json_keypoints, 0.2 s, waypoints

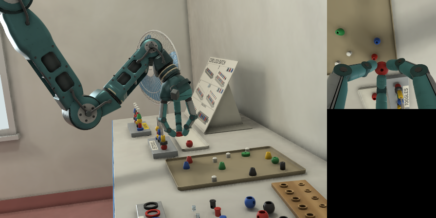R 485 45 889, 0 -1 -100, -68 73 -1, 21, tips 0 -18 152, 16 9 152, -17 10 152. Base. Camera 182 -1030 1163, 23 96 -18, 96 -25 -9
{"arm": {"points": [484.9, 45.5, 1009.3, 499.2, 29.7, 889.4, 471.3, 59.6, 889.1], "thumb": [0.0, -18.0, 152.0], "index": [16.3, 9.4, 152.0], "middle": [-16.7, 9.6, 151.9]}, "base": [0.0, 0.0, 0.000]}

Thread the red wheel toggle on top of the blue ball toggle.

{"arm": {"points": [482.5, 87.9, 1024.2, 493.0, 80.2, 904.2, 472.3, 96.1, 904.2], "thumb": [0.0, -9.9, 148.5], "index": [6.3, 4.0, 147.4], "middle": [-6.5, 4.1, 147.3]}, "base": [-0.1, 0.0, 0.000]}
